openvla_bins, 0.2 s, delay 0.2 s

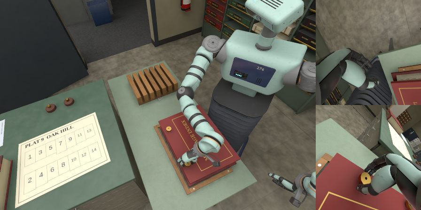R 144 284 809, 9 62 78, -98 17 -2, 34, tips 13 16 104, 17 62 105, 4 63 105. L 452 285 652, -43 -8 90, -69 -61 -39, 30, tips 12 -18 104, 17 -60 105, 3 -60 105. Base. Camera 1736, -9 -62 -78

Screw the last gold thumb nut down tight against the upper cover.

122 136 123 126 113 109 108 128 128 128 128 128 128 128 128 128 128 128 128 128 128 128 93 128 128 128 128 128 128 128 128 128 128 128 128
